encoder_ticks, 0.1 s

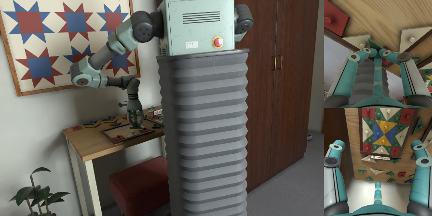R joints 55 -3 -48 78 153 157 77, 521 26 234, 0 0 -100, 0 100 0, 142, tips 0 -82 147, 71 41 147, -71 41 147. L joints 35 58 -77 121 -160 91 39, 305 283 63, 0 0 -100, 100 1 0, 7, tips 0 11 146, 10 -5 146, -11 -6 146. Torso joints 498. Base. Camera -905 319 462, 95 -15 -26, -18 -98 -9
2676,2015,1506,2931,3790,3831,2922,142,0,-82,147,71,41,147,-71,41,147,2447,2709,1172,3429,233,3081,2495,7,0,11,146,10,-5,146,-11,-6,146,498,0,0,2048

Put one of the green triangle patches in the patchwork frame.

2676,2015,1506,2931,3790,3831,2922,142,0,-82,147,71,41,147,-71,41,147,2438,2701,1169,3400,236,3056,2475,0,0,4,142,0,0,140,0,-1,141,497,0,0,2048
